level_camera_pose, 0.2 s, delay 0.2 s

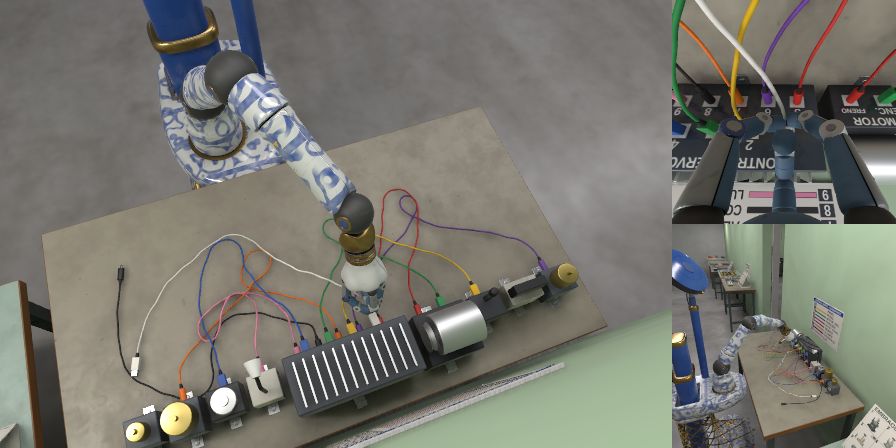R 95 988 230, 18 84 -51, 96 -26 -10, 10, tips 0 -7 140, 9 6 146, 18 -10 96. Base. Camera 1086, 2 92 40, 100 -2 0
R524747308518584449596474490010t500500500i500500500m500500500 B500500500

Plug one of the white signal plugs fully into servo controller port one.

R525747304518584449596473490008t500512496i482488488
